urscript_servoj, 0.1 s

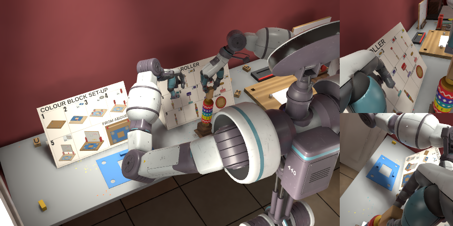R joints 80 44 -79 109 97 -60 -32, 568 -29 298, 0 1 -100, 0 100 1, 10, tips 22 36 153, 24 77 155, 9 56 79. L joints 43 28 -27 95 71 -81 -2, 658 79 237, -29 -30 -91, -72 70 0, 34, tips 24 -21 138, 23 -95 140, 9 -54 92. Torso joints 569. Base. Camera -611 717 1467, 65 -30 -70, -40 -92 2
servoj([1.3913, 0.7762, -1.3707, 1.8961, 1.6956, -1.0535, -0.5598]) # right
rq_move(233) # right
set_thumb([0.022, 0.036, 0.153]) # right
set_index([0.024, 0.077, 0.155]) # right
set_middle([0.009, 0.056, 0.079]) # right
servoj([0.7468, 0.4899, -0.4795, 1.6636, 1.2338, -1.4182, -0.0405]) # left
rq_move(183) # left
set_thumb([0.024, -0.021, 0.138]) # left
set_index([0.023, -0.095, 0.140]) # left
set_middle([0.009, -0.054, 0.092]) # left
set_torso([0.569])
set_base([0.000, 0.000, 0.0000])

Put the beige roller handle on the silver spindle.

servoj([1.3840, 0.7755, -1.3726, 1.8934, 1.6910, -1.0489, -0.5643]) # right
rq_move(255) # right
set_thumb([0.024, 0.048, 0.150]) # right
set_index([0.025, 0.065, 0.151]) # right
set_thumb([0.023, -0.021, 0.138]) # left
